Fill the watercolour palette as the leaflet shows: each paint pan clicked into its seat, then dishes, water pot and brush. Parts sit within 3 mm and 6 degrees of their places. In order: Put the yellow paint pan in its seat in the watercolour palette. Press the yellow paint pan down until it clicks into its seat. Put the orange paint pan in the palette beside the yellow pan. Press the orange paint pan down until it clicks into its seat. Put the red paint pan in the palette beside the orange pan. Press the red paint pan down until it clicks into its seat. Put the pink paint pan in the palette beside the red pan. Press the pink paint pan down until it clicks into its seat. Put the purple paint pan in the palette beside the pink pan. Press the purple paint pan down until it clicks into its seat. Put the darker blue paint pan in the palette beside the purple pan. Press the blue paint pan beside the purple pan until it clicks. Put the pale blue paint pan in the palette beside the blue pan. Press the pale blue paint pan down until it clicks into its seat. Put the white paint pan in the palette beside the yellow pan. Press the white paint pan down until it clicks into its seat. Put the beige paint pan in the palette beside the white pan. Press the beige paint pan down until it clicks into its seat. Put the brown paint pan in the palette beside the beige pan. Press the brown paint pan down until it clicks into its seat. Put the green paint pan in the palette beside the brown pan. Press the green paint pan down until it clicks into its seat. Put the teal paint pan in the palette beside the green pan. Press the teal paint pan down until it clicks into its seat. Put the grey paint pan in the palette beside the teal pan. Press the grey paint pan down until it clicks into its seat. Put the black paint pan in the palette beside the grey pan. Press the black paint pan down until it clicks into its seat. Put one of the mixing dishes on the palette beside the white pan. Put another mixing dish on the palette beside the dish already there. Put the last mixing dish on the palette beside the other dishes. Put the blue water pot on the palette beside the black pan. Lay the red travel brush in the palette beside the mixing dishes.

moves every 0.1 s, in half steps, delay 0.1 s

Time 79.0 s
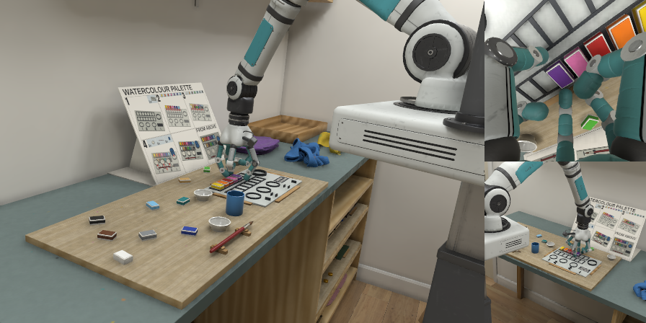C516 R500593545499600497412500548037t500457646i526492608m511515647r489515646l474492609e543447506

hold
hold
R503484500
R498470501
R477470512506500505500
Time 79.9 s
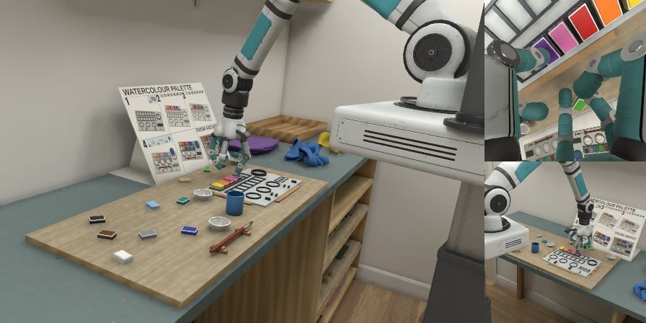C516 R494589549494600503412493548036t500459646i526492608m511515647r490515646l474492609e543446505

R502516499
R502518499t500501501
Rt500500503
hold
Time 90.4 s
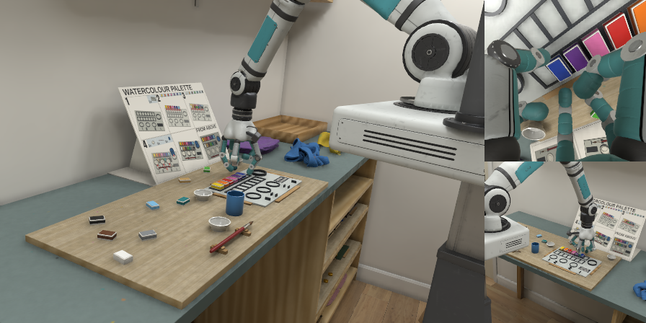C516 R501589552498600501412497547035t500459646i526492608m511515646r489515647l474492609e546445507

R468502518504502509500
R489514505
R503520500
R504518499
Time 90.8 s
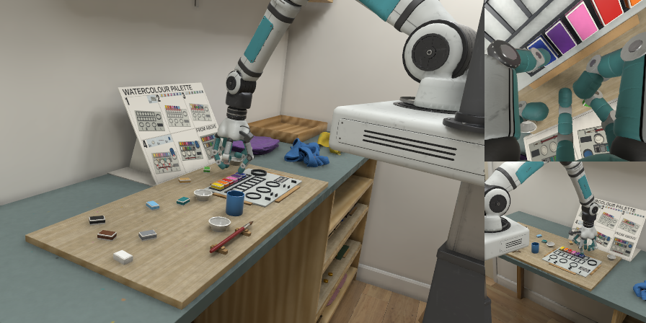C516 R497590554494600503412493548035t500460646i526492608m511515646r489515647l474492609e544447508

R503516500t500499502
R500514500t500497503
Rt500496504
Rt500495504
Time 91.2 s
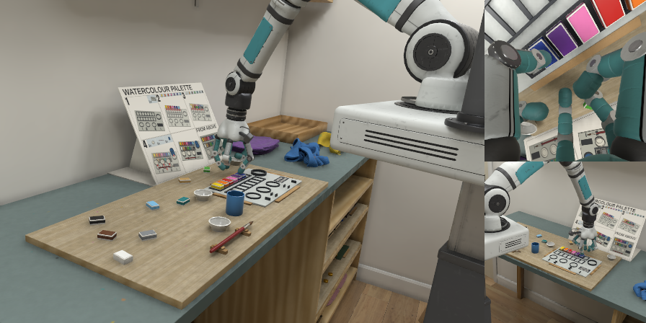C516 R497591554495600502412495548034t500461646i526492608m511515646r489515647l474492609e544448508

R502512499t500494504
R500494497t500493503
R497474490t500492502
R477462458501506502500t500494499
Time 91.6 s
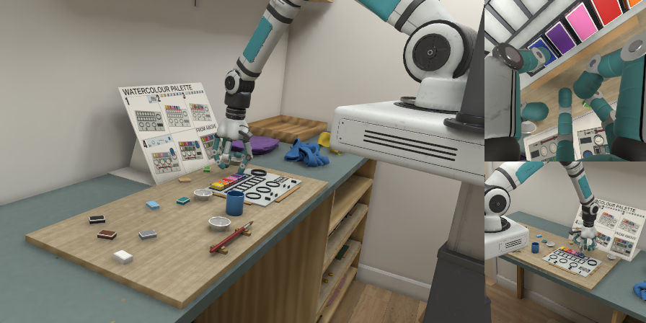C516 R496588554495600502412494548038t500455649i526492608m511515646r489515647l474492609e545446507

R456460421500514500500t500502498
R440472400497518500500t500505498
R434484395497518500500
R434492395499518498500t500503499
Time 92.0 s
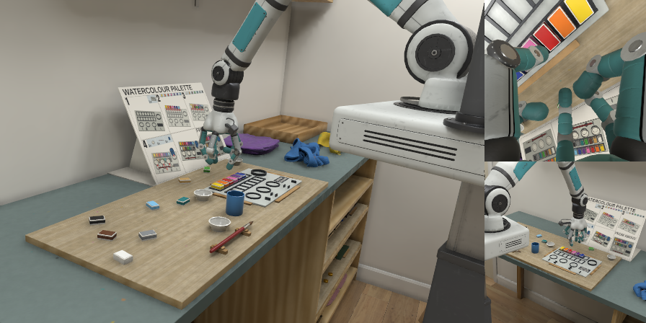C516 R486583537496600502418495557037t500457647i526492608m511515646r489515647l474492609e542441498

R435492396499518498500
R435492396496518498500
R435494396496518498500
R435498396497518500500
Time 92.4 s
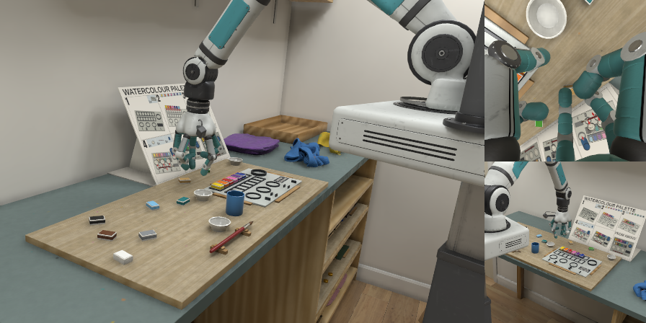C516 R469581511498600501427498569035t500459647i526492608m511515646r489515647l474492609e532442483

R437504395497518500500
R439506401497518500500
R445506409497516500500
R458506432497512500500
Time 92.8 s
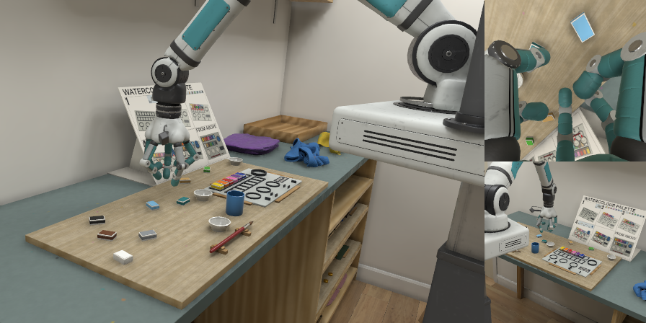C516 R455583490500600501437499578035t500459647i526492608m511515646r489515647l474492609e525447473

R474504454497508500500
R489500478
R498498494
hold
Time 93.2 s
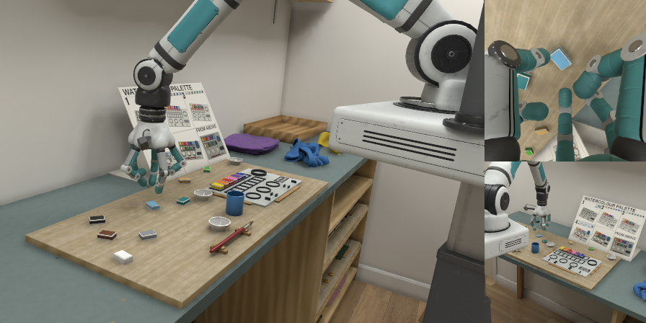C516 R451584484500600499440500580035t500459647i526492608m511515646r489515647l474492609e523449470

R503498500500500500500
hold
hold
R504516502501498502500
R504534502501496502500
